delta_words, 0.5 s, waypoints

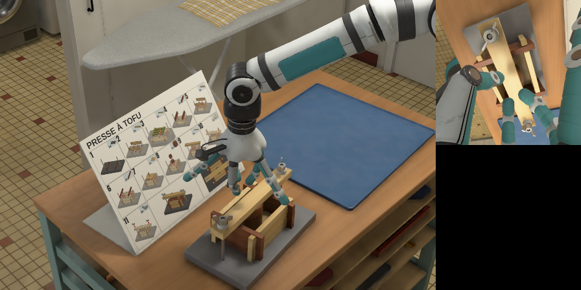R 43 883 1079, 0 100 0, 35 0 94, 30, tips 0 -23 146, 111 -36 131, 13 18 146, -14 19 147, -110 -36 132. Base. Camera 1086, 0 59 81, 100 1 0

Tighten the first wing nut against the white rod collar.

R right 51 down 5 away 60 ccw 45 open 1t500500500i503499497m500500500r500500500l497499497 B500500500
